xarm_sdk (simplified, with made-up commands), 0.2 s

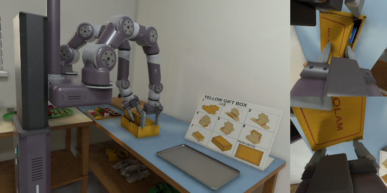R 426 -110 81, 2 11 -99, 100 -10 0, 90. L 407 -3 104, 46 -6 -89, -88 13 -46, 49. Base. Camera -280 -881 435, 64 75 -18, 77 -63 9
right.set_servo_cartesian([426.4, -110.2, 81.3, 179.7, -6.5, 84.6])
right.set_gripper_position(814)
left.set_servo_cartesian([407.2, -3.3, 103.6, -152.4, 0.3, -98.4])
left.set_gripper_position(446)
base.move(0.0, 0.0, 0.0)

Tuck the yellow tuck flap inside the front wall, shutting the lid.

right.set_servo_cartesian([424.3, -111.0, 73.6, 179.8, -5.9, 84.3])
right.set_gripper_position(816)
left.set_servo_cartesian([402.9, -2.0, 101.9, -152.6, 0.4, -98.7])
left.set_gripper_position(418)
